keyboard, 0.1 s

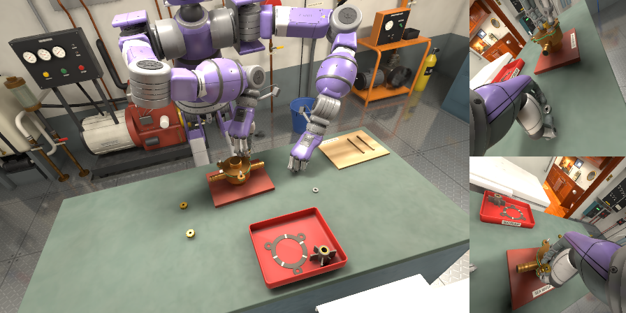R -20 494 584, 1 100 0, -44 1 -90, 16, tips 14 29 124, 24 60 126, 5 61 125, -10 41 58. L 156 611 603, 0 100 0, 70 0 72, 16, tips 17 -25 106, 17 -68 107, 6 -44 74, -10 -40 66. Base. Camera 607, -8 66 75, 99 12 0

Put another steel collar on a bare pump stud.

R> a1 e12 x15 L> index 1 -1 1
